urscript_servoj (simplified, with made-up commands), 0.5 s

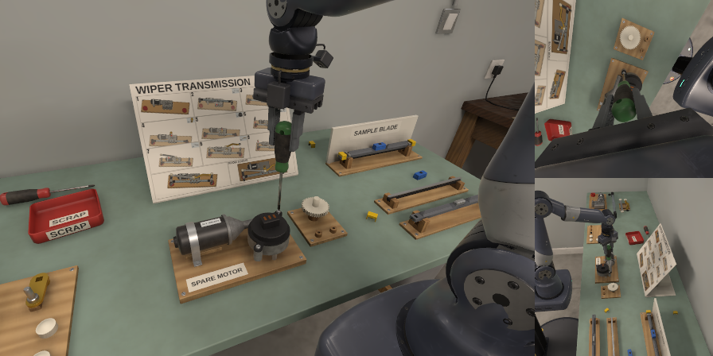R joints -17 15 93 1 72 -109, 418 113 1107, -1 1 -100, -81 -58 0, 32. Torso joints 549. Base. Camera -22 348 1359, 75 -35 -56, -40 -92 4
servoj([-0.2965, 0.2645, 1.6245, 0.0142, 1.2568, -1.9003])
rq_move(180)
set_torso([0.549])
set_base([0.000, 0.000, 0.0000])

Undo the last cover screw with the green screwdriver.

servoj([-0.3280, 0.2029, 1.5596, 0.0135, 1.3742, -1.2236])
rq_move(200)
